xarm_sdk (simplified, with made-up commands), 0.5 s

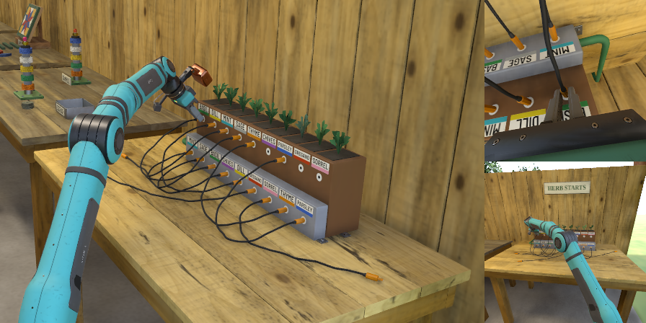R 753 783 989, 66 8 -75, -12 99 0, 12. Base. Camera -47 -1141 1547, 43 84 -32, 90 -44 5
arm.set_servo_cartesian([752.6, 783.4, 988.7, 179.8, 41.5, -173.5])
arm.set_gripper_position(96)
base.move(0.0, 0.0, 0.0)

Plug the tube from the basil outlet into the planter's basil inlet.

arm.set_servo_cartesian([753.5, 783.0, 989.9, 180.0, 41.3, -173.5])
arm.set_gripper_position(235)
base.move(-0.6, -0.3, 0.1)
